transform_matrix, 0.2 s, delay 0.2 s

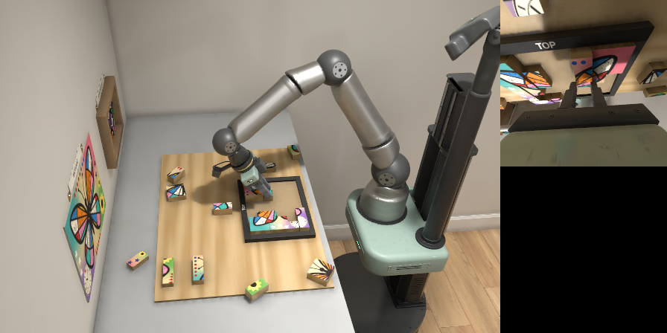R 427 30 50, -53 0 -85, 0 -100 0, 26. Base. Camera 597 1153 1066, -8 -77 -63, -100 10 1
matrix: 0.848 -0.003 -0.530 0.427 -0.005 -1.000 -0.003 0.030 -0.530 0.005 -0.848 0.050; gripper: 0.026
base: 0.000 0.000 0.000

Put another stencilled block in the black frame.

matrix: 0.848 -0.003 -0.530 0.427 -0.005 -1.000 -0.003 0.030 -0.530 0.005 -0.848 0.049; gripper: 0.041
